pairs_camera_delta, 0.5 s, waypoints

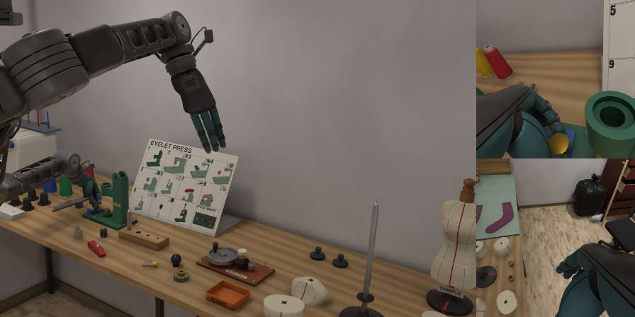R -59 -65 1122, 19 73 65, 34 58 -74, 96, tips 15 -12 123, 21 106 124, 4 106 125, -13 107 122. L -541 169 1949, 27 95 18, 3 18 -98, 29, tips 15 -25 124, 24 -69 126, 6 -69 126, -10 -41 62. Base. Camera 784, 3 -96 -28

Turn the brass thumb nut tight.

R: position x=+0 y=+0 z=+0 | L: position x=+1 y=+0 z=-1 rotation rx=+1.4 ry=-39.3 rz=-11.3 grip=+1 thumb thumb_x=+0 thumb_y=-1 thumb_z=+0 index index_x=+0 index_y=+0 index_z=+0 middle middle_x=+0 middle_y=+0 middle_z=+0 ring ring_x=+0 ring_y=+0 ring_z=+3 | base forward=+0 left=+0 turn_left=+0.0
